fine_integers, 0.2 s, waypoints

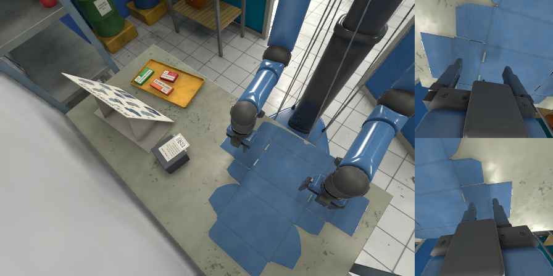R 526 -157 104, 3 -1 -100, -3 -100 1, 40. L 535 156 71, 0 0 -100, -4 -100 0, 94. Base. Camera 791 -15 820, -28 -34 -90, -57 81 -13
52600,-15720,10377,31338,-473,520,3957,53506,15625,7114,-31372,613,32,9400,0,0,0

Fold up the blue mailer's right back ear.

54925,-18281,8541,31236,-880,926,0,52883,11314,5681,-31365,887,36,9400,0,0,0
